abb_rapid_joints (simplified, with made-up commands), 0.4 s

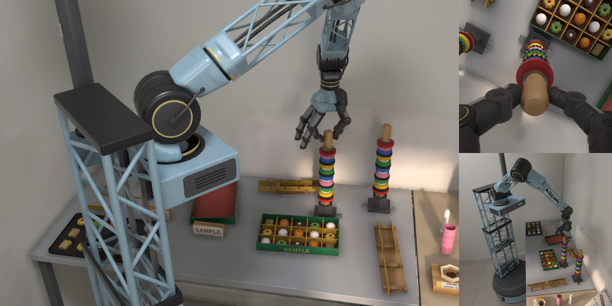R joints 16 57 40 103 -55 41 -104, 699 155 1094, 0 0 -100, -94 34 0, 25, tips 0 -26 175, 30 97 176, 0 22 177, -30 94 176. Torso joints 819. Base. Camera -409 -1048 2009, 44 74 -51, 84 -54 -6
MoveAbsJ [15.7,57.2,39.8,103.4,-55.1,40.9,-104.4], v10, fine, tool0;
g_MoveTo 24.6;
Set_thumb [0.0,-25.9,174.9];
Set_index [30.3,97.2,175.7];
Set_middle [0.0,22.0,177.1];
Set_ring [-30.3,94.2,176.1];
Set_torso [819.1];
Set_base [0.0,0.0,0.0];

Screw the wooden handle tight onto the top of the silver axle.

MoveAbsJ [9.4,53.6,30.8,103.4,-45.0,35.8,-66.0], v100, fine, tool0;
g_MoveTo 9.6;
Set_thumb [0.0,-12.4,170.4];
Set_index [30.3,97.5,175.6];
Set_middle [0.0,1.3,169.3];
Set_ring [-30.3,94.3,176.1];
Set_torso [817.7];
